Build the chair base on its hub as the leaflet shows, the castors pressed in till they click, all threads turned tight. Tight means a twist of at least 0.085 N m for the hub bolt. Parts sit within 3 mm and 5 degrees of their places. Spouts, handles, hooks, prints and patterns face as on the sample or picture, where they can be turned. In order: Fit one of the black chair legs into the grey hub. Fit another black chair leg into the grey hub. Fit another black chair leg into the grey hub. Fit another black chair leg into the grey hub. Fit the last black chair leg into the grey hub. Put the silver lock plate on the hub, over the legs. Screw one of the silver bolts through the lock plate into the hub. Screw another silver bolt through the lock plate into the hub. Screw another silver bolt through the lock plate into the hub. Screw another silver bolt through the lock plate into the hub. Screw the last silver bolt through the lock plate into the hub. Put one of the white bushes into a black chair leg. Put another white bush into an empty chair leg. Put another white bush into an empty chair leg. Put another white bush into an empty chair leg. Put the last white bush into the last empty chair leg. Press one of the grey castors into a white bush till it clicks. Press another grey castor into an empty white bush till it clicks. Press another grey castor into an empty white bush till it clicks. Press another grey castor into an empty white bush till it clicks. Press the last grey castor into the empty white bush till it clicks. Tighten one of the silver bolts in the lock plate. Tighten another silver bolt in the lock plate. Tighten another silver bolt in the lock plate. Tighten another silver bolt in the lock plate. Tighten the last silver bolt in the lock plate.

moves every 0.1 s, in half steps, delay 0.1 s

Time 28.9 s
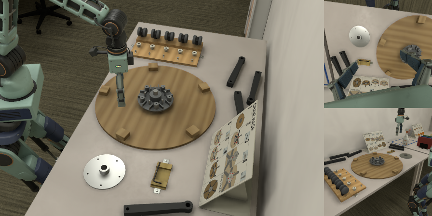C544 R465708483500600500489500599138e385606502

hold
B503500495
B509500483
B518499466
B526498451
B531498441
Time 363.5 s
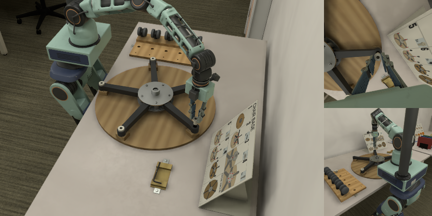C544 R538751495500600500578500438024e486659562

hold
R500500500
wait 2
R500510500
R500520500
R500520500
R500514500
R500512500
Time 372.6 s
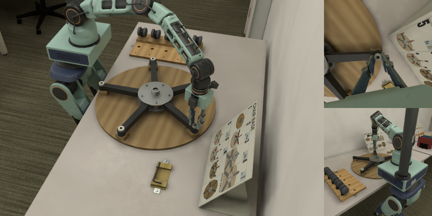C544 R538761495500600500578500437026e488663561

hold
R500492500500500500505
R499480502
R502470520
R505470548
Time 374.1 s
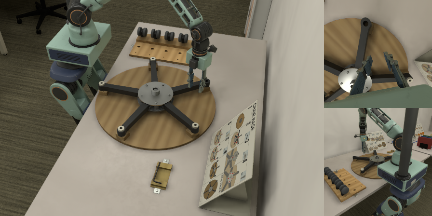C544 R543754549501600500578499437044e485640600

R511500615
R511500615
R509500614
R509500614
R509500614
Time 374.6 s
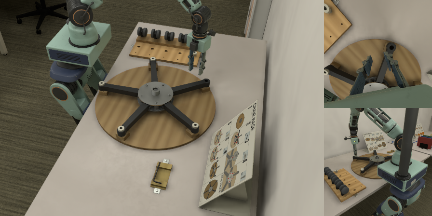C544 R546754580501600500578499437044e481636617

R510500617
R511500615
R511502615e486514557
R511506615
R509512614
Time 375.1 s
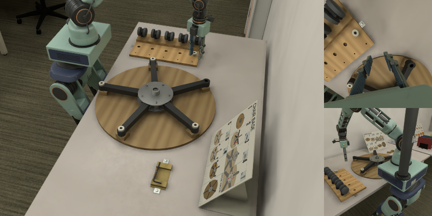C544 R548754612500600500578500437044e476637633

R508524604
R509542588
R507548564
R502542534
R501528510
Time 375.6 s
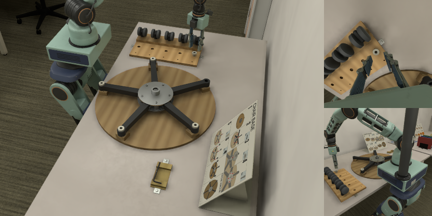C544 R550762638500600500578500437044e476646644

R502514501
hold
hold
R498500499
hold
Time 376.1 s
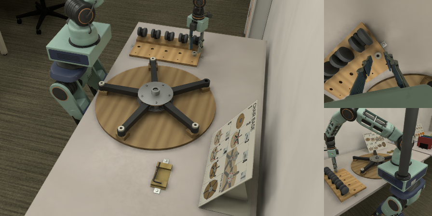C544 R550766639500600500578500437044e477648645

hold
hold
R500510500500500500491
R498522499
R498522499
R498516499
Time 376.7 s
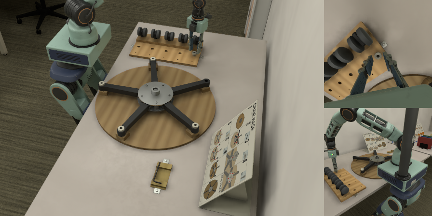C544 R550768639500600500578500437034e477649645

R500508500
hold
hold
R500500500500498500477
hold
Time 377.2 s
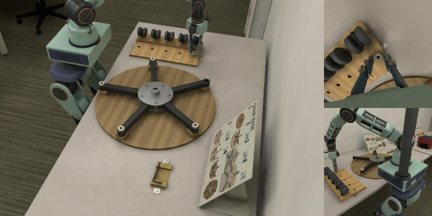C544 R550770639500600500578500437035e478650645

R500500500500500500500
hold
hold
hold
hold
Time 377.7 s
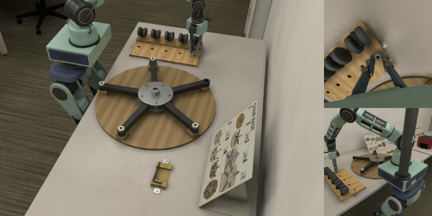C544 R550770639500600500578500438024e478650645

hold
hold
hold
R500486500
R501470498
R500452496
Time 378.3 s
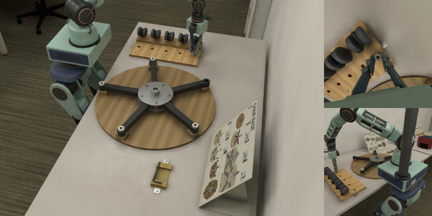C544 R550768639500600500578500438024e478649645

R500440488
R503426469
R506422445
R509436421
R511456403e510482461
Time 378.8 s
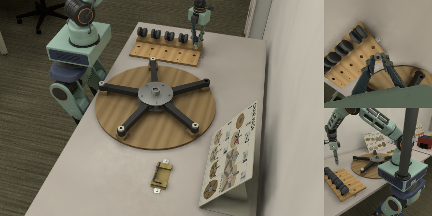C544 R551750630501600500578499438024e474640640

R513478393e519494458
R514490391
R513498388
R512500390
R515502389
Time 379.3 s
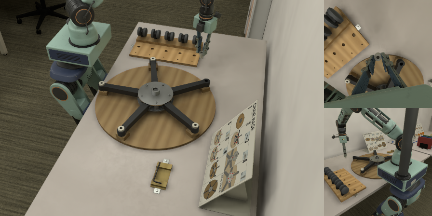C544 R555746601500600501578500438024e479638627

R514504391
R511512399
R511516410
R509522437
R504522463
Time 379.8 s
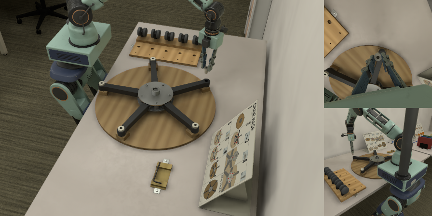C544 R558748573500600500578500438024e486642612

R501514484
R500506496
hold
hold
hold
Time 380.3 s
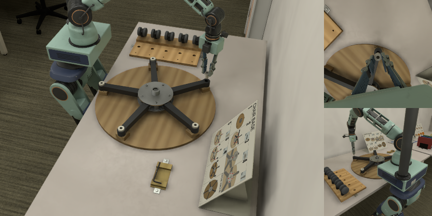C544 R558751570500600500578500438024e488645609

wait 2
R499510497
R499520497
R500522500
R500516500
R500512500
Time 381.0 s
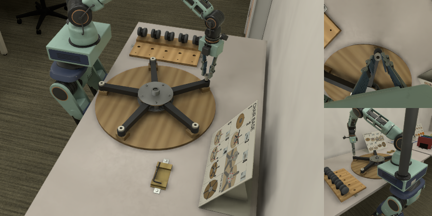C544 R558755570500600500578500438024e489646609

R500510500
R500508500
hold
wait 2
R500512500
R500520500
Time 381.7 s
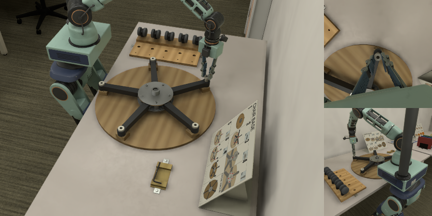C544 R558756570501600500578500438024e490647609

R500526500
R500530500
R500532500
R500530500
R500530500
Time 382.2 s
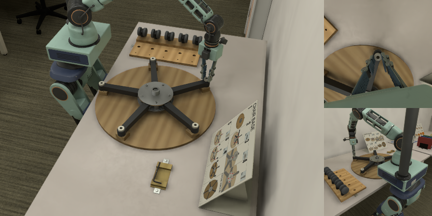C544 R558760570501600500578500438024e491649608

R500528500
hold
R499526502
R499516502
R500504500
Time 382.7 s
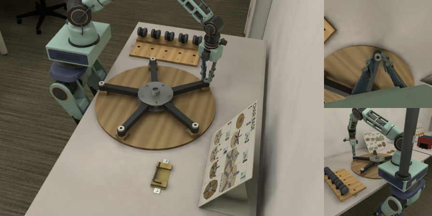C544 R558761570501600500578499438024e491650608

R500502500
hold
hold
R500502500500500500515
hold
hold
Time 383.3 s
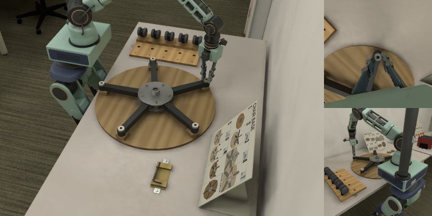C544 R558761570501600500578499438025e491649608

hold
hold
hold
R500494500500500500524
R500480500
R499464509
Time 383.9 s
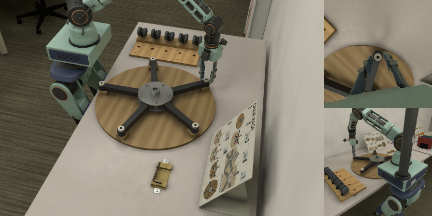C544 R558760570501600500578500438046e491649608

R498448522500498500500
R499444547500494500500e477470533
R497452576499490502500
R497468599499486502500
R498480609500484500500
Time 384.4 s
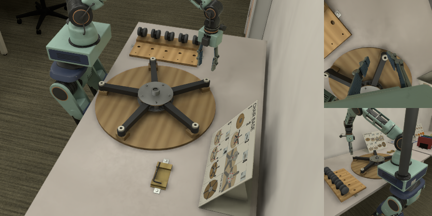C544 R558748583501600500582499442063e486642615

R497492611502486501500
R497498611502486501500
R497500614500486500500
R497500611500486500500
R498500612500484500500
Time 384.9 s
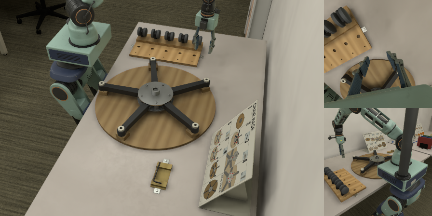C544 R557746614501600500589499454063e479639628

R498502609500486500500
R498502612502486501500
R497504614502484501500e490520546
R497508607500486500500
R497514599500488500500
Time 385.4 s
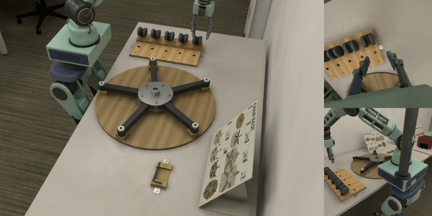C544 R556746644500600500595500467063e475642641

R498518579500490500500
R500522549501494498500
R500520523503496499500
R499510509
R501502503
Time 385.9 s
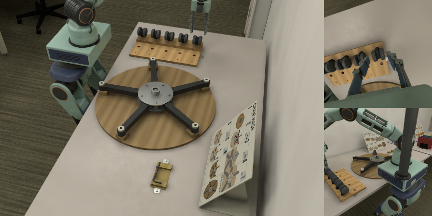C544 R556751659500600500597500474063e475648648

hold
hold
hold
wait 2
R500516500500500500494
R499532497
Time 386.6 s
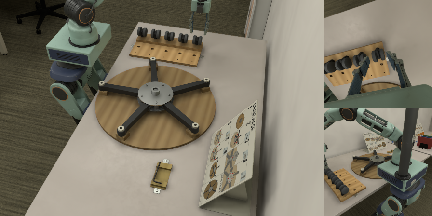C544 R556751660501600501597500474063e475648648

R499542497
R501546498
R500540500
R500530500
R498514499
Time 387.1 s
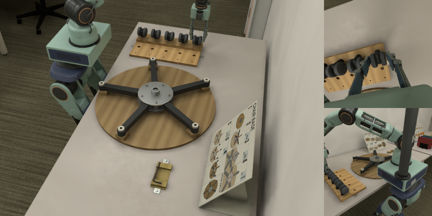C544 R556762659500600500597500474057e478653649

hold
R500500500
R500500500500500500473
hold
hold
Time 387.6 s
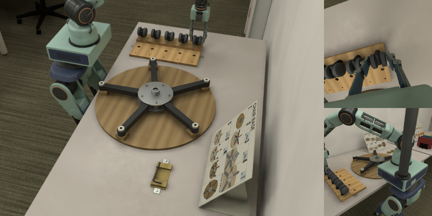C544 R556763659500600501597500474052e478653649

hold
hold
hold
hold
hold
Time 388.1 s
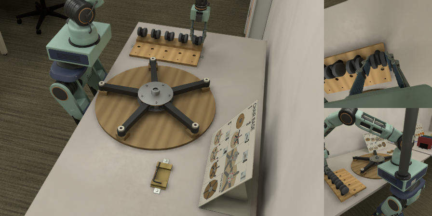C544 R555763659500600501597500474048e478653649

R500484500
R500464500
R500444500
R500434493500498500500
R499420471500494500500
